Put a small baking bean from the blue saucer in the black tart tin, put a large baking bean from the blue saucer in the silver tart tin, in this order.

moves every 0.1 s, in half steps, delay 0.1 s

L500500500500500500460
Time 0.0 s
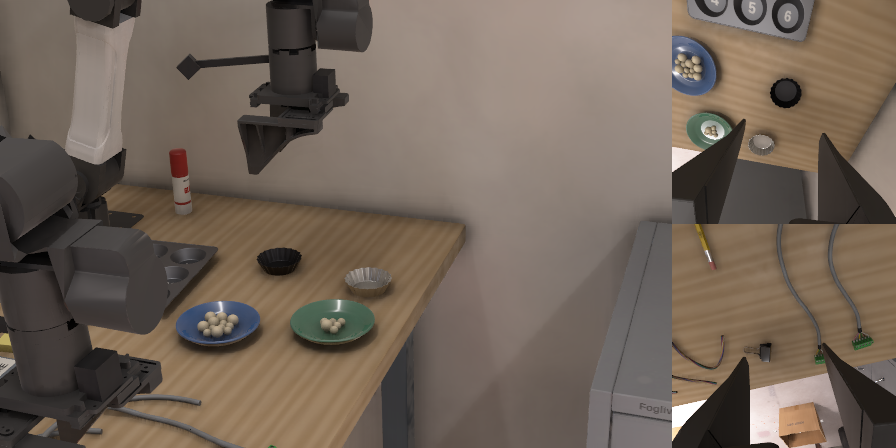C525 R433639436498600501533500594075 L472629579498600500535501594075

L496504489499502498460
L493512471499506496460
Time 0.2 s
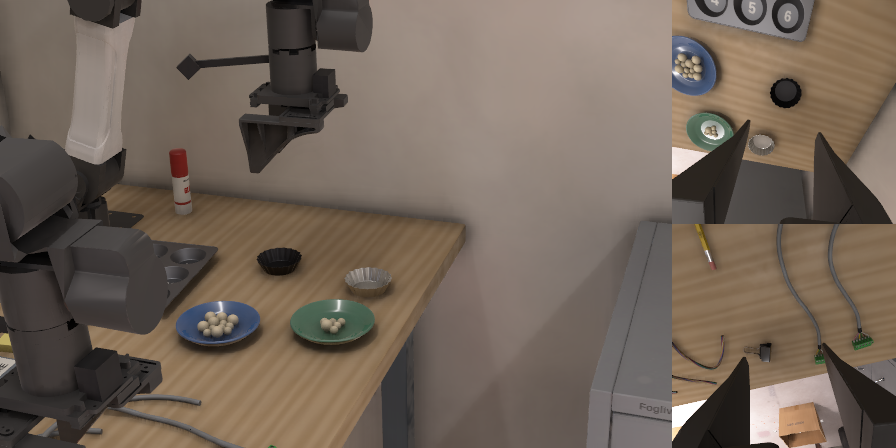C525 R433639436498600501533500594075 L472629578498600500535501594056

L488524451499510496470
L484534432499514496500
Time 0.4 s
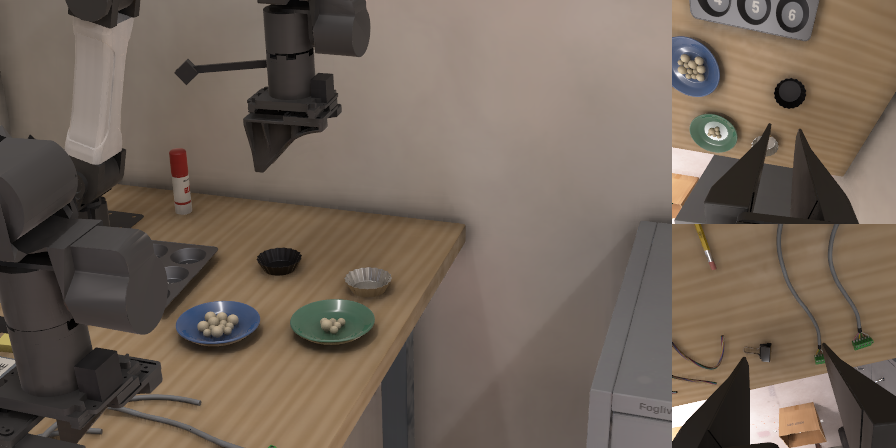C525 R433639436498600501533500594075 L471631575499600500537501593016

L480542418498514494500
L476550409498516494500
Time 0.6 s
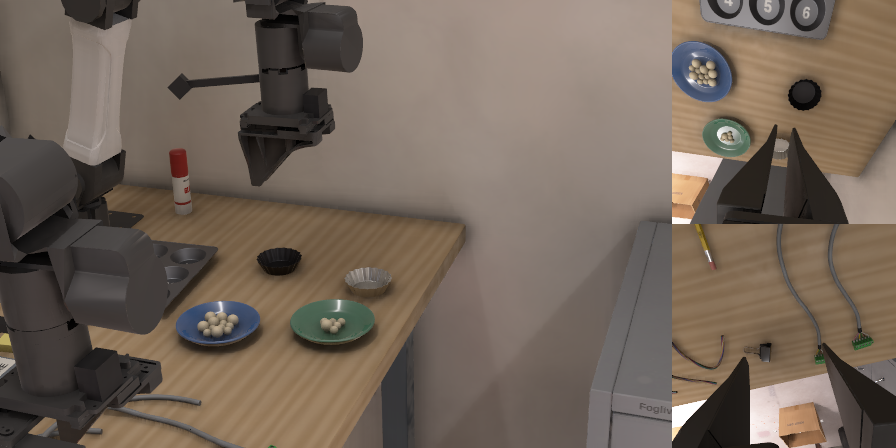C525 R433639436498600501533500594075 L470634569501600499541501591015

L475556405499516496500
L476560402501516496500
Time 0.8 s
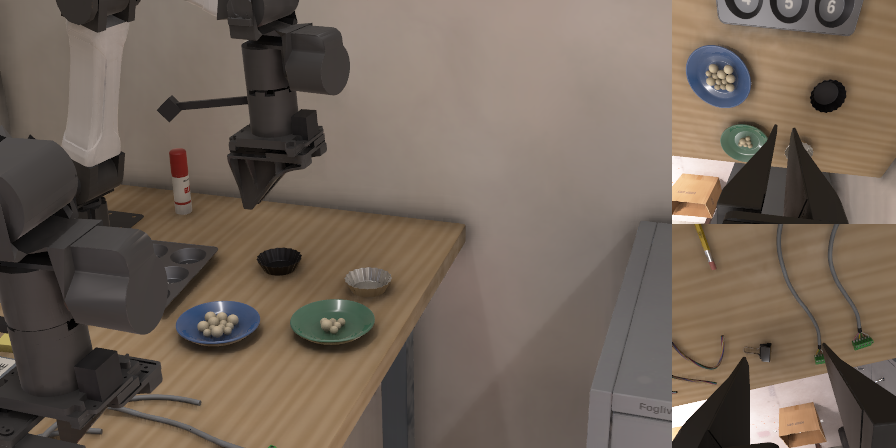C525 R433639436498600501533500594075 L467638560503600497546501589015

L477562404500516494500
L479564410498516494500
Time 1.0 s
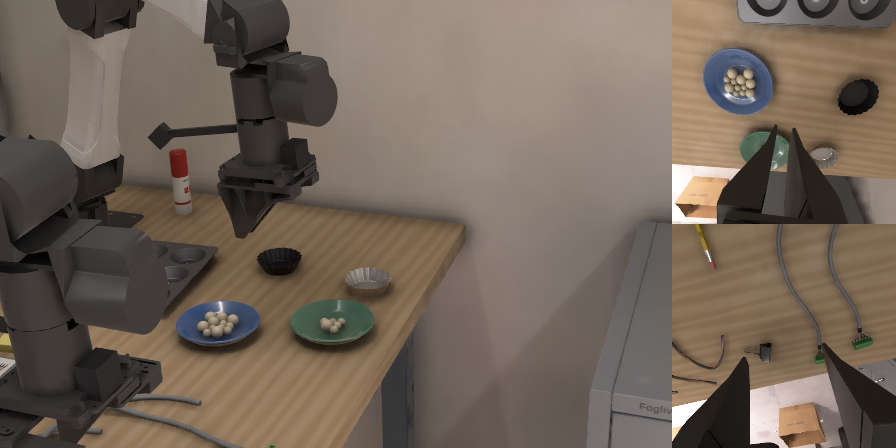C525 R433639436498600501533500594075 L466643551504600497551500586015

L481560422498516494500
L486556437498516494500
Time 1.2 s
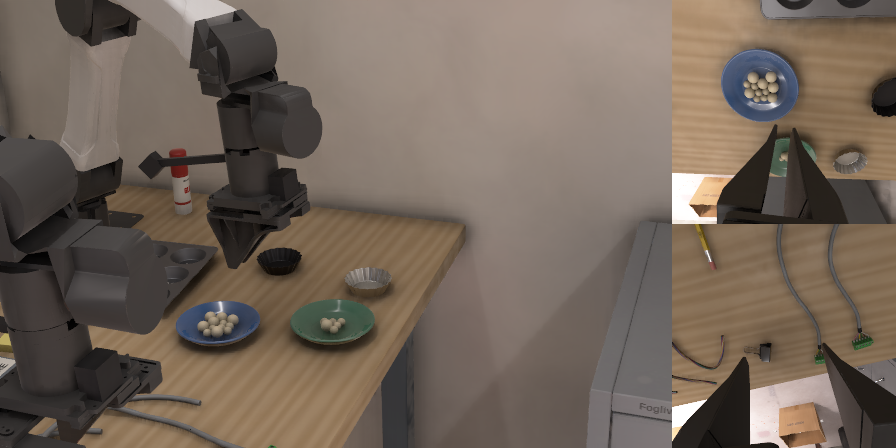C525 R433639436498600501533500594075 L464649542506600495555501583015

L488548458499516496500
L494544475499512498500
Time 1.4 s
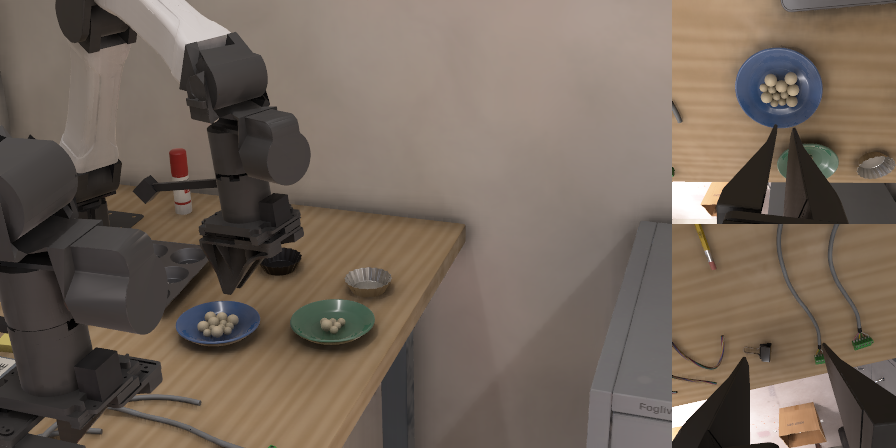C525 R433639436498600501533500594075 L462654537508599494559501580015

L496532489
L499520496
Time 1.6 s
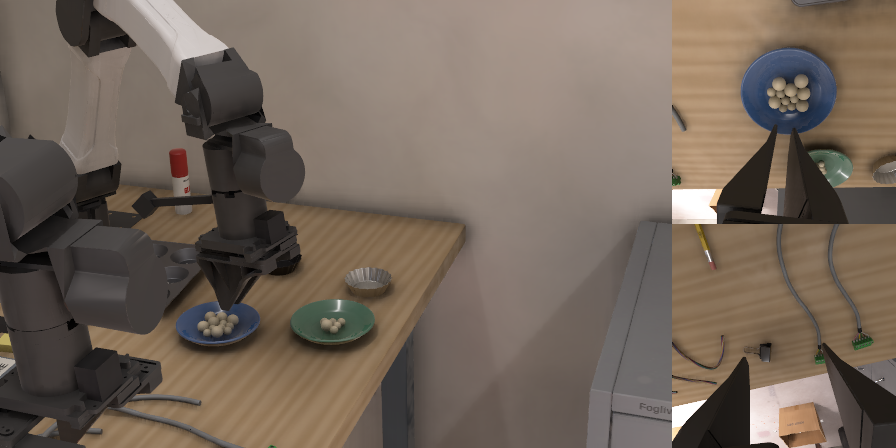C525 R433639436498600501533500594075 L462657534508599493562501578015

hold
L500506500502502499500
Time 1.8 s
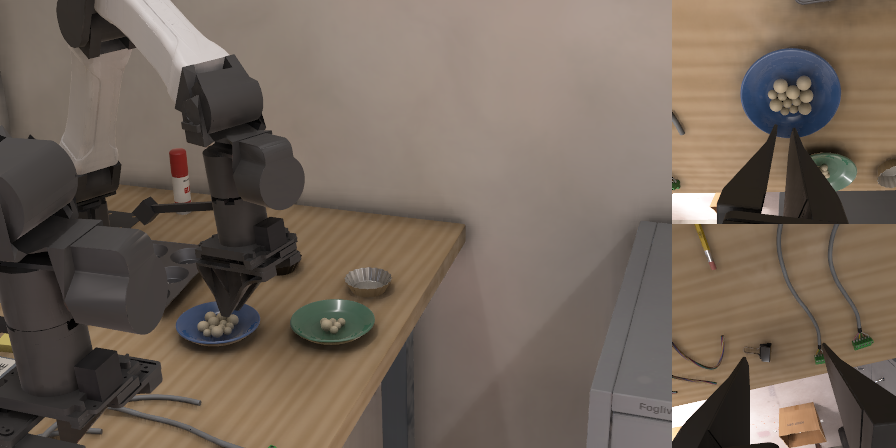C525 R433639436498600501533500594075 L462658534508599493562501578015

L498506501
L498514501502500499500
L496528501502496499500
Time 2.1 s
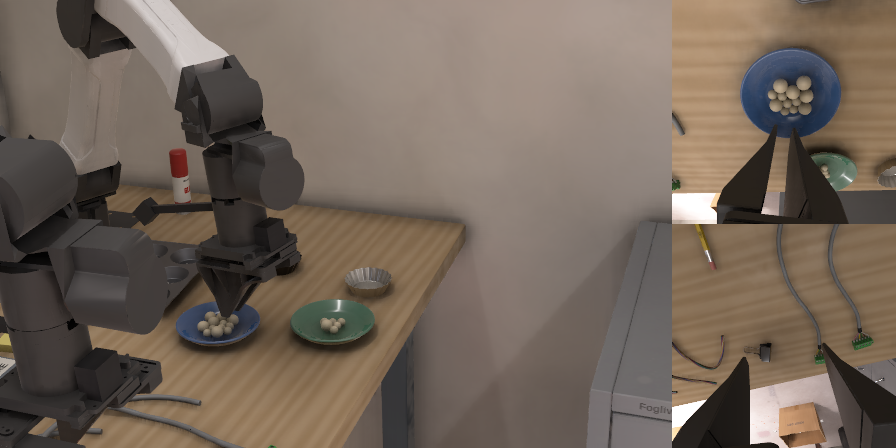C525 R433639436498600501533500594075 L462658534509599493562500578015

L496534501502492499500
L498534501502492499500
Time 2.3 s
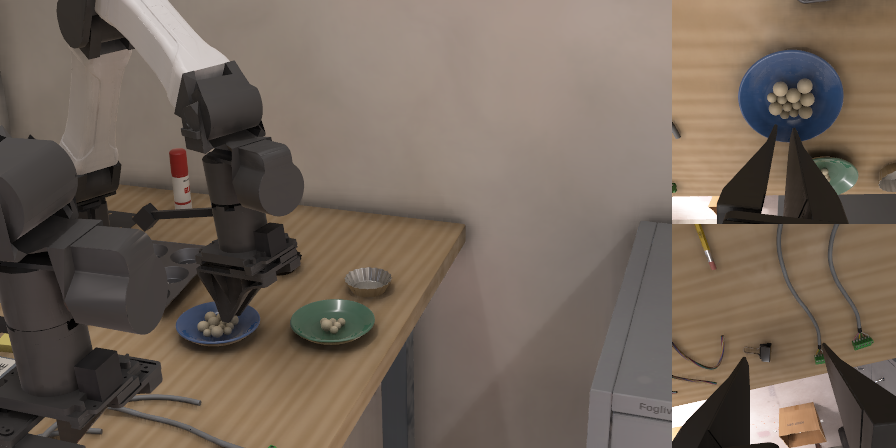C525 R433639436498600501533500594075 L462661534509599493561500579015

L498528501500494500500
L494522500
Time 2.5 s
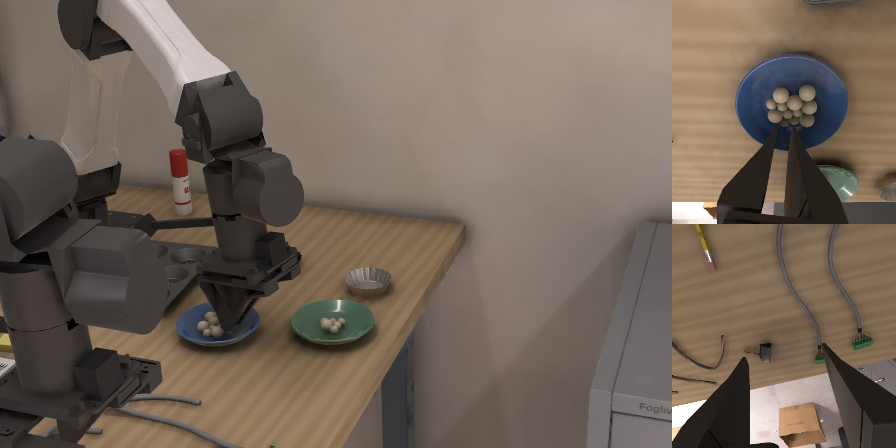C525 R433639436498600501533500594075 L462663534509599494559500581015

L490516503
L494510506
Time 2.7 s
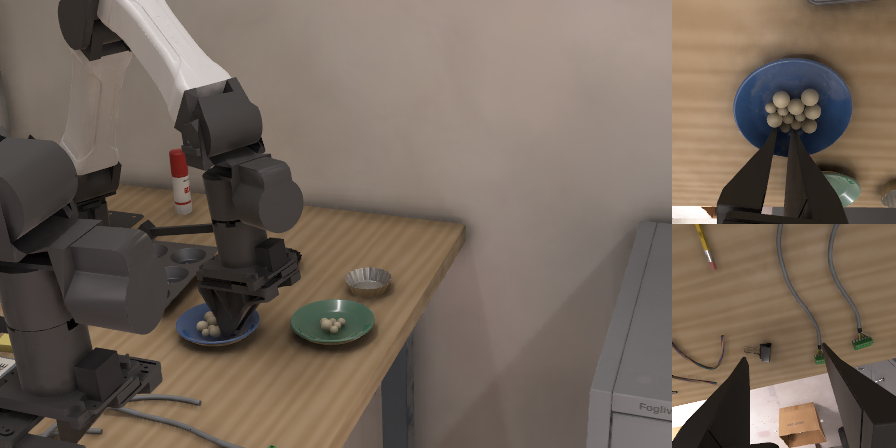C525 R433639436498600501533500594075 L461665534509599493558500581015

L496506506499498498500
hold
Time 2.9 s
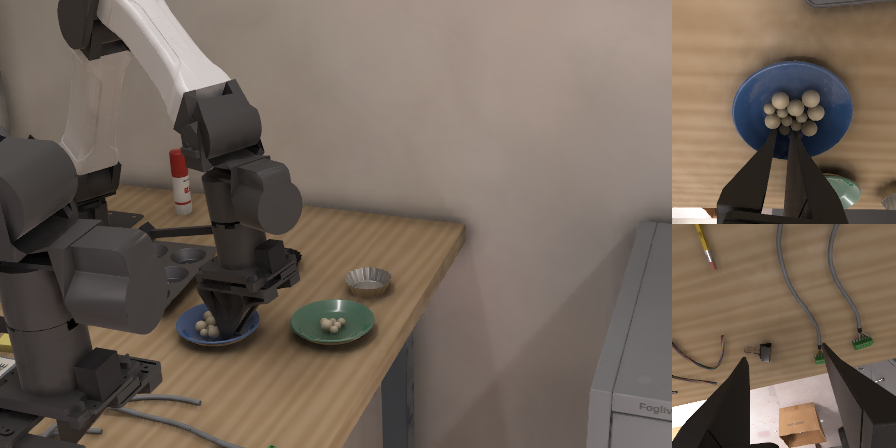C525 R433639436498600501533500594075 L461665534510599493558500581015

hold
L495506504503500501497
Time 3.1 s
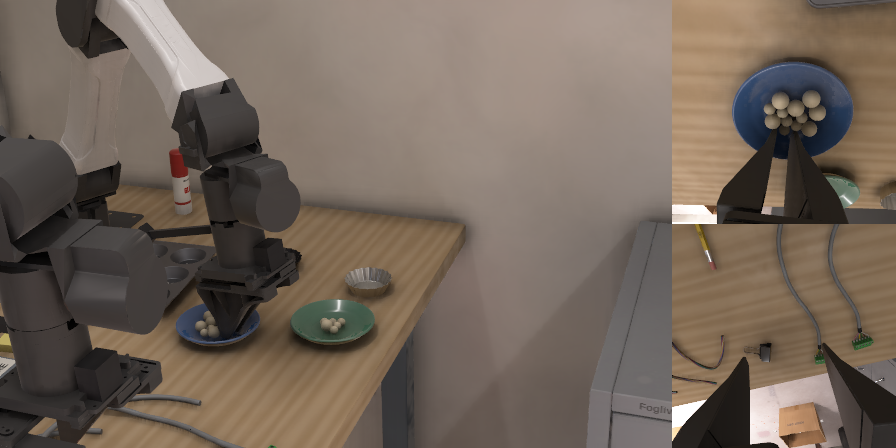C525 R433639436498600501533500594075 L461665534511599492558500582015

hold
L495506504503500501497
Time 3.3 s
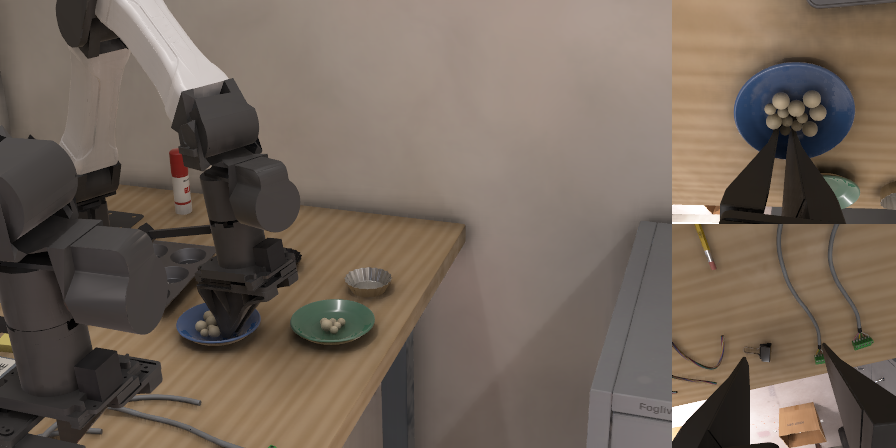C525 R433639436498600501533500594075 L461665534511599492558500581012

hold
L496504506503500501497
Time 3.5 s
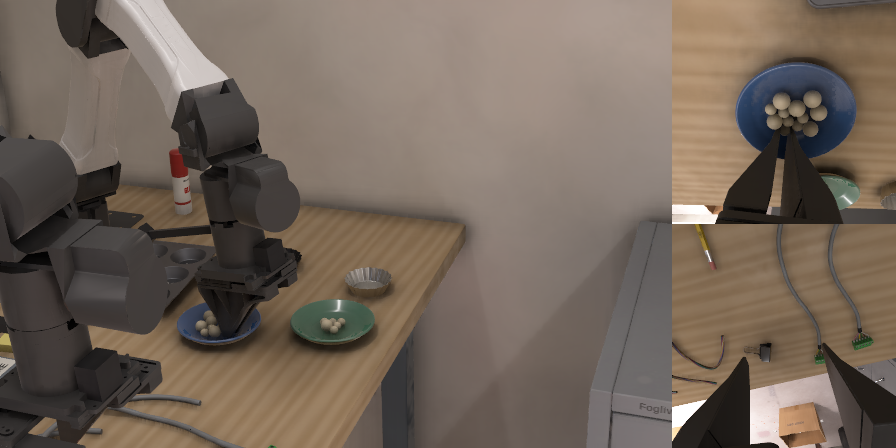C525 R433639436498600501533500594075 L461665534511599492558500581009

hold
hold
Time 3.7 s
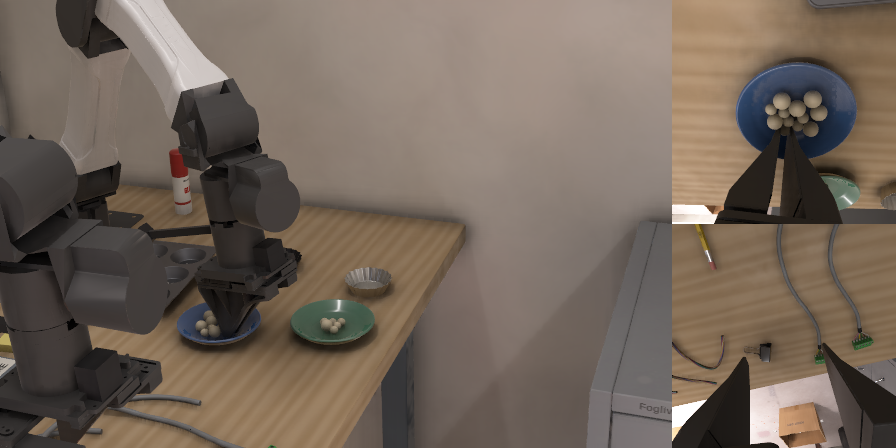C525 R433639436498600501533500594075 L461665534511599492558501582008

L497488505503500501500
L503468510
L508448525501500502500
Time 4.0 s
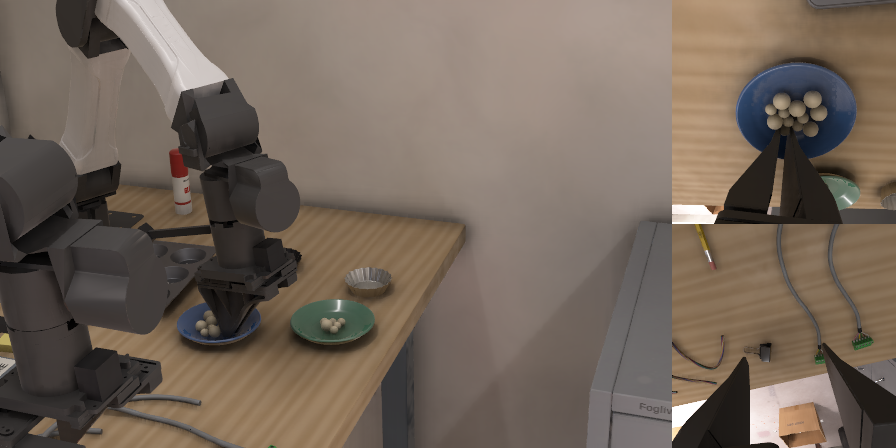C525 R433639436498600501533500594075 L461665535510599492558501582008

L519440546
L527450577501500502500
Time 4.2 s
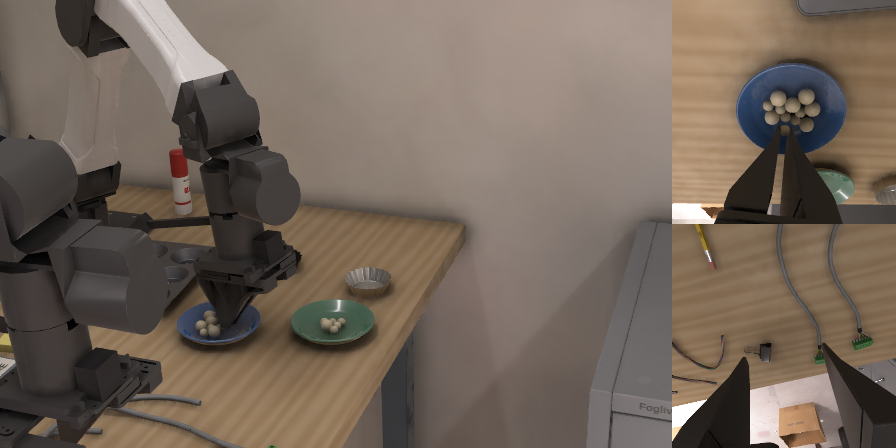C525 R433639436498600501533500594075 L461661536509599493558500581008

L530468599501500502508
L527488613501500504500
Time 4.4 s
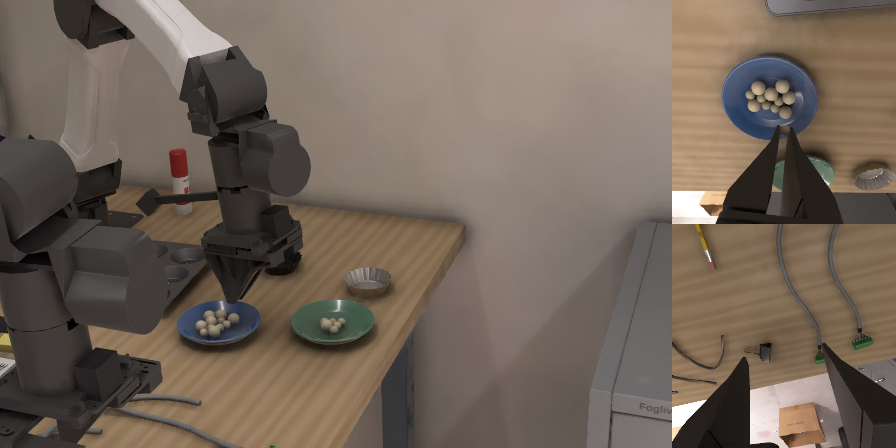C525 R433639436498600501533500594075 L464656543509599493558500582010

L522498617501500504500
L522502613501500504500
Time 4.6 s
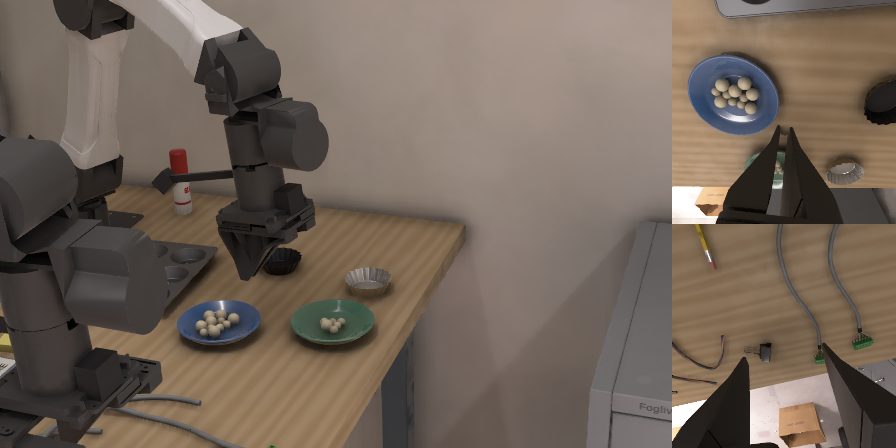C525 R433639436498600501533500594075 L467655553508599494558500582009

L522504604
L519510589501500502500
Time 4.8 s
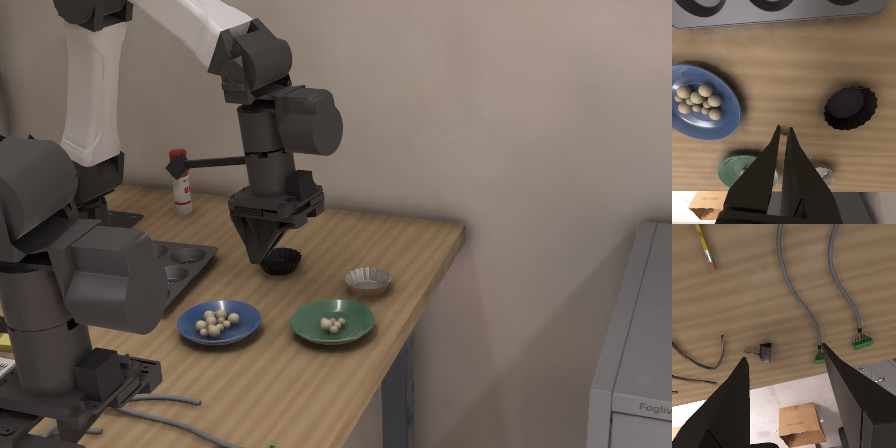C525 R433639436498600501533500594075 L469655564507600495557500582009

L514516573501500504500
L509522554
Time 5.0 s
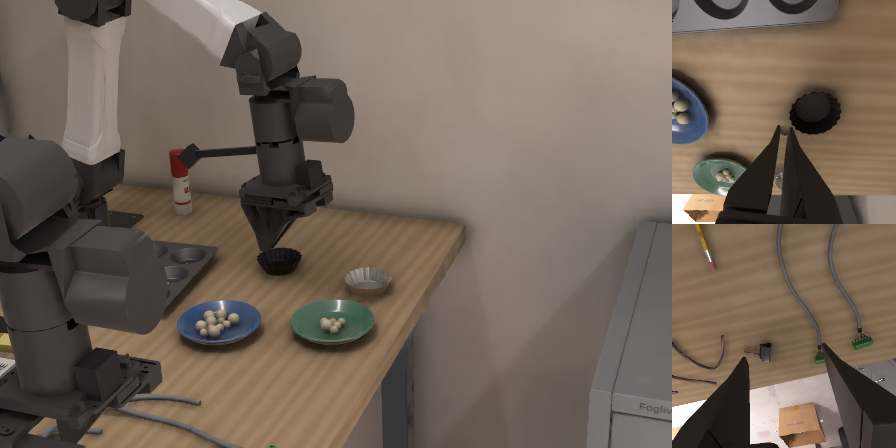C525 R433639436498600501533500594075 L471656573507600495557500582009

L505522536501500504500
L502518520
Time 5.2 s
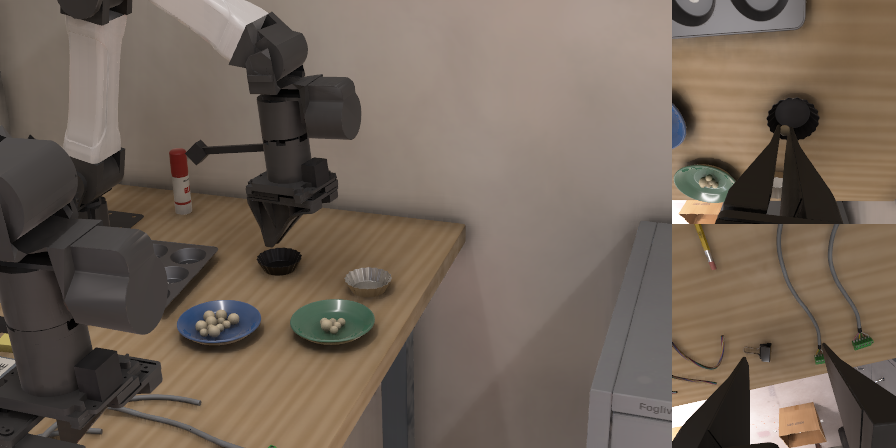C525 R433639436498600501533500594075 L472658578505600496557500582009

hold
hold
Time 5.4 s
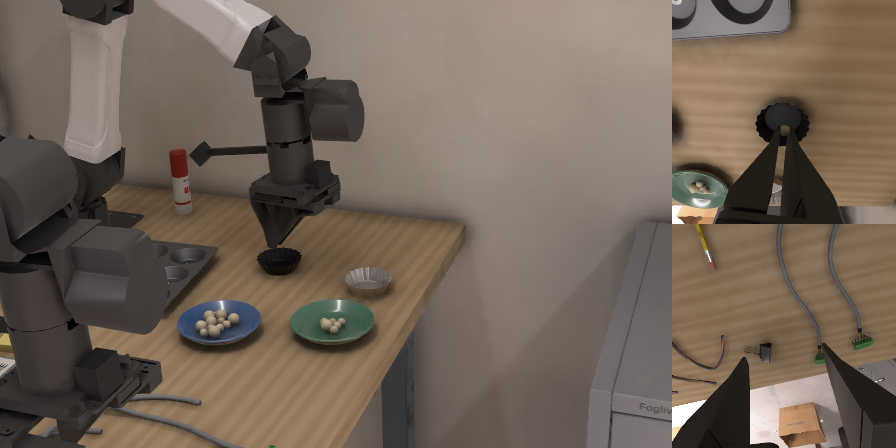C525 R433639436498600501533500594075 L473659580505600497557500582009

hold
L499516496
